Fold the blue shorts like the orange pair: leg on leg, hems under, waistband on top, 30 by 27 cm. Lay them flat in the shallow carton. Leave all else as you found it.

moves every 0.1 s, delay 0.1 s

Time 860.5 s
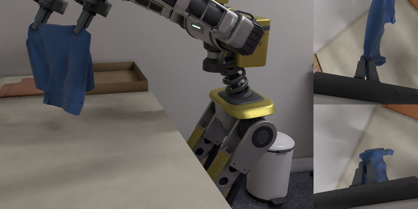C520 R395546564450586489548538579007e464515628 L435545540450586489548538579006e501509487

R492499515497506502500 L488499508497505503500
R493499513497505502500 L489499506497505502500
R494499512498504502500 L490499505498505502500
R495500511498504501500 L492500505498504502500
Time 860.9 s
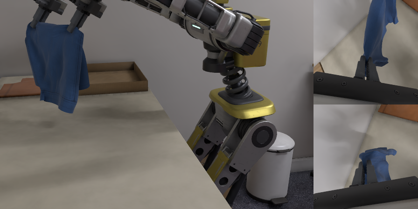C520 R391546572446583490554544572007e464515633 L428545544446583490554544572006e499509491

R496500508498504501500 L494500504498503501500
R497499506 L495499503499502501500
R498499504500501501500 L496499502e500497503
R499499502500501501500 L498499501499501500500
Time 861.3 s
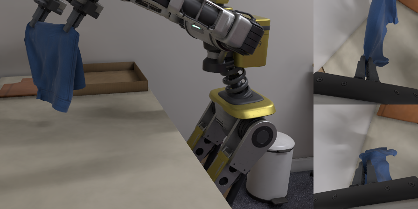C520 R389546576444582491557546568007e464516635 L425545546444582491557546568006e498510493

hold
hold
hold
hold
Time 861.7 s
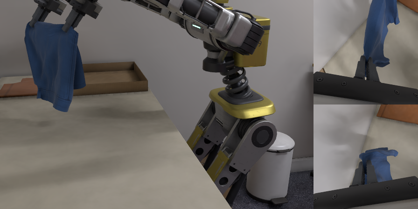C520 R389546576443582491557547568007e464516636 L424545546444582491557547567006e498509494

hold
hold
hold
hold
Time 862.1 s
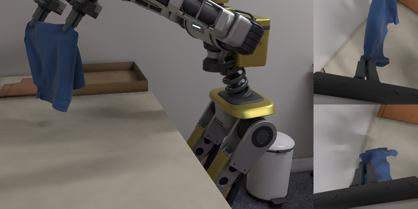C520 R389546576443582491557547568007e464516636 L424545546443582491557547567006e498509494

hold
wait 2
R500498500 L500498500
R500492500e500492500 L500492500e500492499
R500484500e500484501 L501484500e500484499
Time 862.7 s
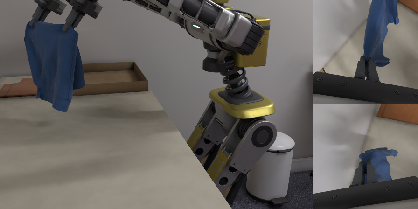C520 R389545576443582491557547568007e464516636 L424545546444582491557547567006e498509494

R500481500e500481501 L501482500e500481499
R500486500e500485501 L501486500e500485499
R500494501 L500493500e501493499
R500499501
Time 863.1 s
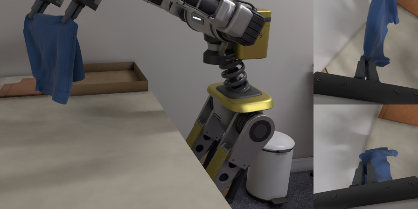C520 R389538576443582491557547568007e464509636 L425538546443582491557547567006e498502494

hold
hold
hold
hold
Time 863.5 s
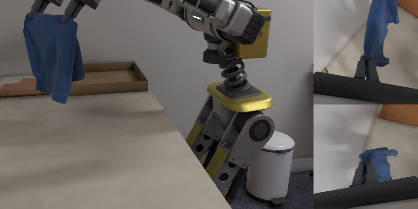C520 R389538576443582491557547568007e464509636 L424538546443582491557547567006e498502494

B500500494
B500500483
B500500470
R500500502 L500499502 B500500458
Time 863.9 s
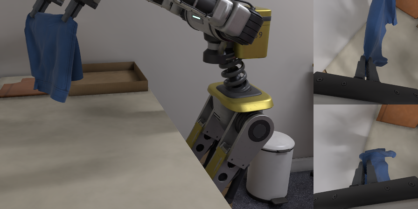C520 R389538580443582492558547567007e466508638 L424538549443582492559547566006e496502495

R500499502499501500500 B500500447
B500500439
R500499501 L501500501 B500500432
R500500501 B500500428
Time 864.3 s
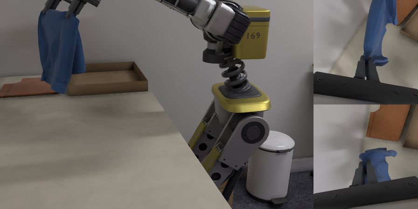C520 R393538611443582503570547554007e477508652 L422538575443582503570547554006e485502506

R501500501 B500500426
B500500427
L500499500 B500500430
B500500435
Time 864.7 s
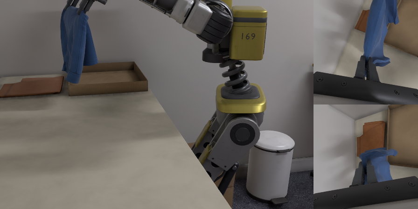C520 R406538648445582516580547537007e498509669 L426538606445582515580547537006e472502525

B500500442
B500500451
R499499499 B500500462
L500499498 B500500475
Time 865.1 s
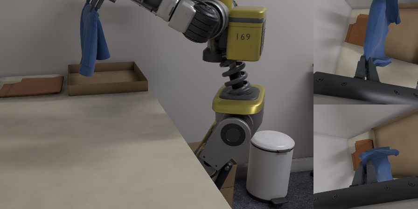C520 R422538673448582525585547522007e516509678 L434538628448582524585547523005e465502542

R499500498 B500500488
L499499498
hold
hold
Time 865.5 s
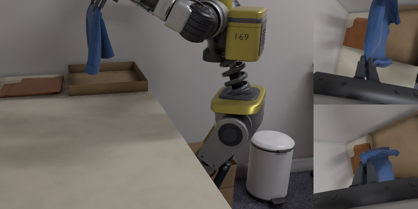C520 R425538677449582526586547520007e521509680 L436538632449582526586547520005e463502546

L501500500
R500499500
hold
hold
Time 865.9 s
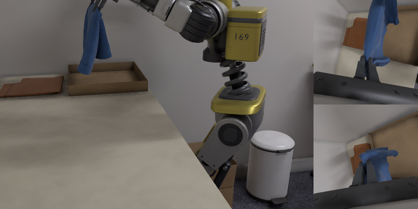C520 R424538677449582526586547520007e521509680 L436538632449582526586547520005e463502546

R500500500
hold
hold
hold
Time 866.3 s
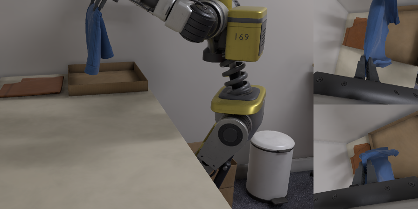C520 R424538677449582527586547520007e521509679 L436538632449582526586547520005e463502546

hold
hold
hold
hold
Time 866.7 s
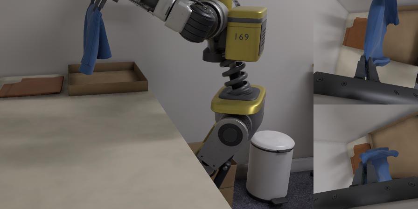C520 R424538677449582526586547520007e521509679 L436538632449582526586547520005e463502546

hold
hold
hold
hold
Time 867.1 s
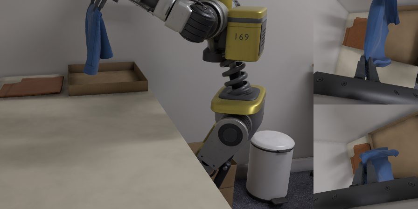C520 R424538677449582526586547520007e521509679 L436538632449582526586547520005e463502546

hold
hold
hold
hold
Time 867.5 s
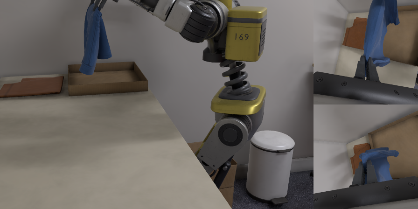C520 R424538677449582526586547520007e521509679 L436538632449582526586547520005e463502546

hold
hold
hold
hold
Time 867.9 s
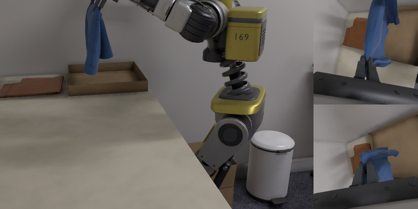C520 R424538677449582526586547520007e521509680 L436538632449582526586547520005e463502546

hold
hold
hold
hold
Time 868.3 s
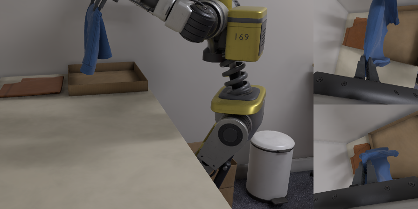C520 R424538677449582526586547520007e521509680 L436538632449582526586547520005e463502546

hold
hold
hold
R500499502 L499500501
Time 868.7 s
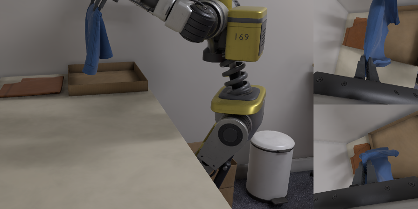C520 R424538677449582526586547520007e521509680 L436538632449582526586547520005e463502546

R498499504 L498500503500500501500
R496499506501500501500 L496501507
R495500509501500502500 L494500509500500502500
R493500513500501503500 L493500512
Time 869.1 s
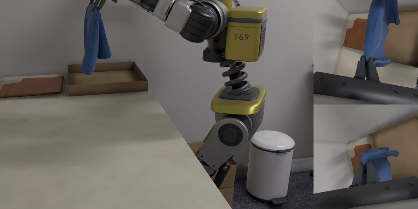C520 R423538679448581527585548520007e521509679 L434538634448581526586548520005e463502547

R491501515500501503500 L492500515499500503500
R490501517500501503500 L489501517499500503500
R489502518501501504500 L488502518499501503500
R489502518501501504500 L489503517499501504500
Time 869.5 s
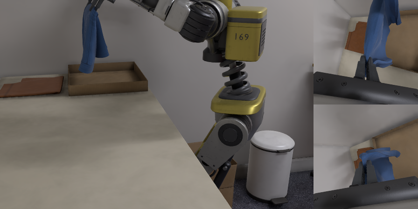C520 R419539686445579528584552519007e520511679 L430539641445580526584551519005e465504554

R489503517501501504500 L490503517500500504500
R490503516501502504500 L490503516500500504500
R491504515501502504500 L490504514499500504500
R492505513500501504500 L491505513499500503500
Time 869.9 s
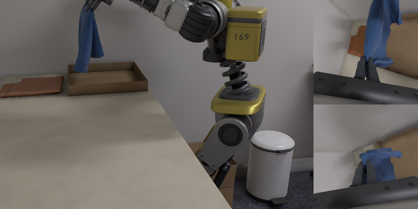C520 R415540693441575530581556518007e518513679 L425540648441577525581556518005e468507563

R492505512500501504500 L492505512499500503500
R493505511501501504500 L493505510500500503500
R494506508501501503500 L494506508500501504500
R495507507501502503500 L494506507499500504500
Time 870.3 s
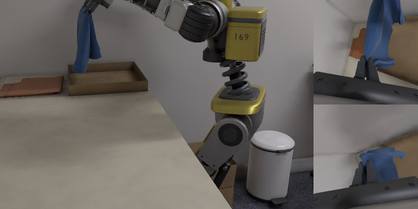C520 R411543699437571531578560518007e517516679 L422543653438574524578560518005e472511570

R495508506501501504500 L495508506499500503500
R495512506501501504500 L496512505499500503500
R495516505501502504500 L496516505499500503500
R496519504501502504500 L496519504500500503500
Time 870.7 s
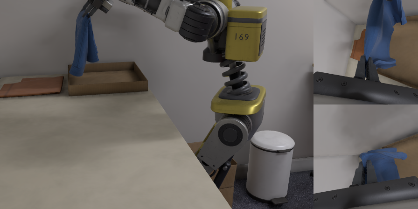C520 R409548701435568534575564517007e516519680 L420548656434572523575564517005e473514573

R497521503501501503500 L497521503500500503500e499507502
R498521502501501502500 L498521502499500503500
R498521502501501502500 L499520502
R499519501 L499519501
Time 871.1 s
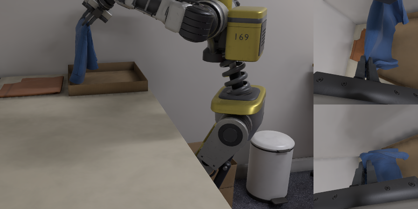C520 R408557703433565536573567517007e517523681 L418557657431569523573567516005e473518575

R500519501 L500519499
R501517500 L501518499
R501518500 L501517500
R501515501 L501516500
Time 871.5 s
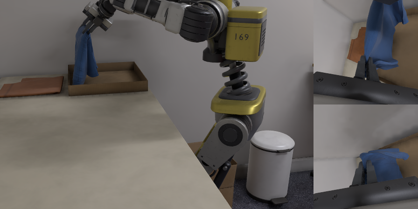C520 R408566703432564536572567517007e517527682 L418566657431569523573567516005e472522575

R501514500 L501514500
R501511500 L501511500
R501508501 L502508500
R501505501 L501505500
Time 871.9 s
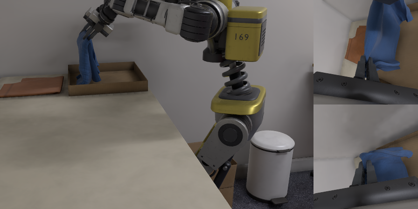C520 R408571703432564536572567517007e517530683 L418571658431569523573567516005e472525575

R501503500 L500503500
hold
R500500500
hold
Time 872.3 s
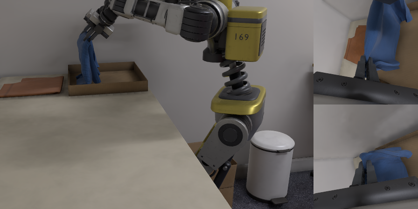C520 R408573703432564536572567517007e517531683 L419573658431569523573567516005e472526575

hold
hold
hold
hold
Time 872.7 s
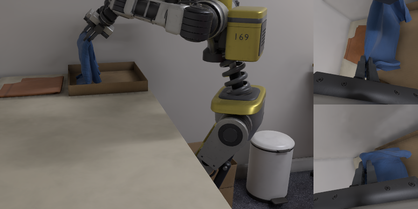C520 R408573703432564536572567517007e517531683 L419573658431569523573567516005e472526575

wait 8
R499496500 L499496499500500501500
R497492499500500501500 L498492499
R495487498499500502500 L495487498500500502500
R493486499499501503500 L493485498500501503500
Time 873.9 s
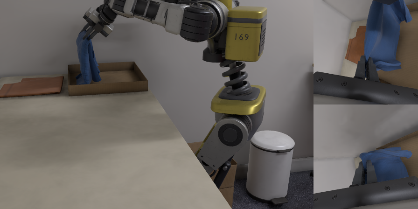C520 R407570703432564536572568517007e517530683 L418570657431568523572568516005e471525575

R492488499500501503500 L492488498500501503500e500492498
R491492498500500503500 L491492497500501503500
R489496497499500504500 L489497497500501504500
R488501497499500503500 L488501497500501504500
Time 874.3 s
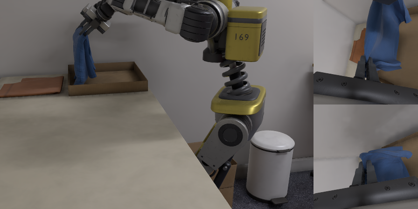C520 R403566702429561536569571515007e515529680 L414566657428565524569571515005e471523574

R490504498500500502500 L490503497
R493504498500500502500 L493504498500500501500
R496505499 L497506499
R499508501 L500509500
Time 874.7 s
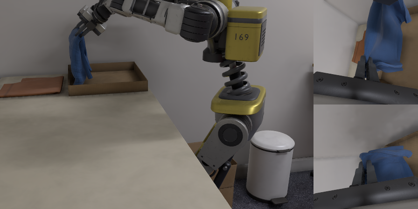C520 R399568701427559535567573515007e512531677 L410568656426563525567573515005e470524573

R501512501 L501511500500500501500
R502513501 L502512501
R502511501 L502511501
R502507500 L502508500
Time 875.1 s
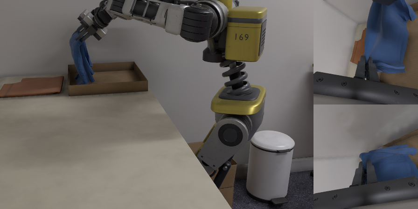C520 R400573701427559535567573515007e512533677 L410573656426562525566573515005e470527573

R503504500 L503504499
R504502500 L505502499
R508502500 L508501500500500499500
R513502501500500499500 L513502501
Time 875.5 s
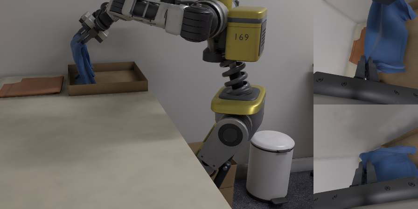C520 R401575701427559535566573515007e513534679 L412575656426562525566573515005e470528573

R518504501 L518503501500499499500
R521505502501500499500 L521505501500499499500
R523506502e518494516 L523506501500499499500e502494501
R523506501500500499500e518496515 L523507501500500498500
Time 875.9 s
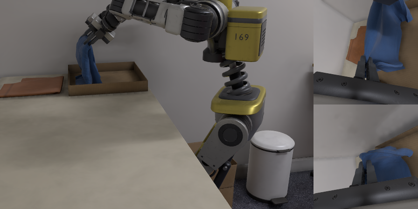C520 R410577701428560536568572516007e519533685 L420577656427564524568572515005e469527573

R522507501500500498500e518498513 L523507501
R522508501500500498500 L522507500500500498500
R522507501 L522507500
R522508501500500498500 L523508501500499499500
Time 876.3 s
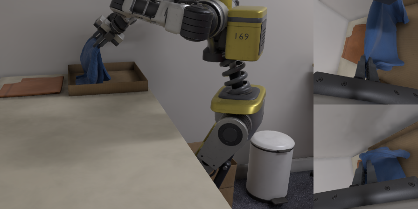C520 R419579702429561535569571516007e528532691 L429579656428565524569570515005e470525573

R522509501 L523509501500500499500
R522509501500499498500 L522509501500500498500
R522511502499499498500 L521509501
R520511503 L521511502500500499500
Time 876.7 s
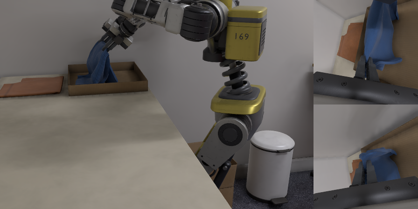C520 R430584702431563535571569516007e536532696 L440584657430567524571568516005e471526574

R520512502500500499500 L521512503500501499500e505502505
R520513502500500498500 L520512502501501498500
R520514503 L520513503
R519514503500499499500 L520515503501501499500e501517503
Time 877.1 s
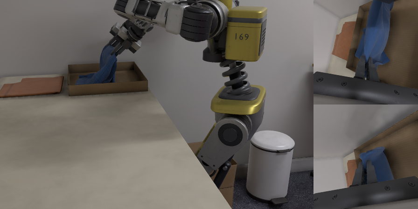C520 R439589703432565534572567516007e543534699 L449589658432568526573567516005e473527577

R516513503500499498500 L516513503501501499500
R512511502 L512510502
R508507502 L508506501501500500500
R505504501 L506504501e499506498
